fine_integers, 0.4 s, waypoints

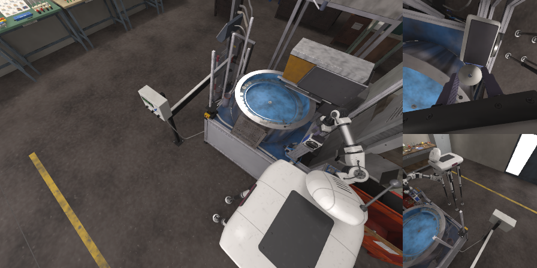R 767 68 255, 2 0 -100, -88 -47 -1, 44. Base. Camera -214 325 1235, 34 33 -88, 68 -73 -1
76667,6795,25527,-26885,16119,-262,4408,0,0,0

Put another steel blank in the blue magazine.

74962,-3365,25533,-25595,18291,-129,3409,-21,12,-1
